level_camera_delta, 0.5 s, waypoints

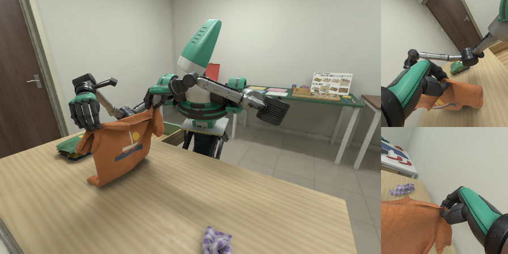R -307 214 530, 29 87 -40, 29 -48 -83, 0, tips 16 41 123, 20 55 125, 4 52 125, -12 49 122, -28 51 109. L -165 215 746, -42 90 13, 86 44 -27, 0, tips 16 -44 122, 21 -58 125, 4 -55 125, -13 -52 121, -28 -53 109. Base. Camera 1286, 0 38 92, 100 1 0

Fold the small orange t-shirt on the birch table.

R541543474509499500500t501514494i500490496m500495498r500500500l500500500 L540542475499501495500t501488495i499511496m500504498r500499500l500500500 B500500500
